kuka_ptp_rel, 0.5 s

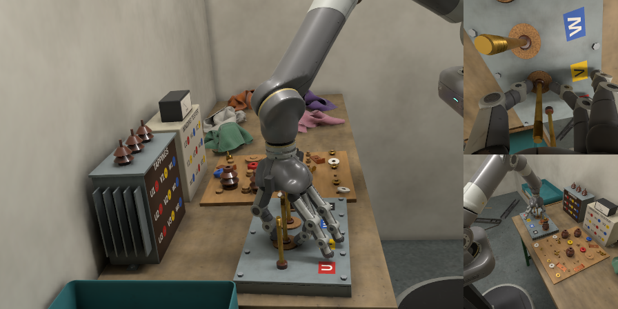R joints -27 54 14 82 -29 53 -124, 581 376 56, 0 1 -100, -91 42 0, 31, tips 0 -28 176, 30 101 174, 0 27 178, -30 101 174. Torso joints 797. Camera 546 1253 573, 14 -93 -35, -99 -11 -10

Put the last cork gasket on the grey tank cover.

PTP_REL {A1 0.20, A2 -3.40, A3 -0.61, A4 1.09, A5 1.14, A6 2.38, A7 -0.84}
GRIP(39.9)
SET_thumb({thumb_x 0.0, thumb_y -8.1, thumb_z 1.0})
SET_index({index_x 0.0, index_y 14.6, index_z -12.2})
SET_middle({middle_x 0.0, middle_y 10.0, middle_z 2.0})
SET_ring({ring_x 0.0, ring_y 14.3, ring_z -12.2})
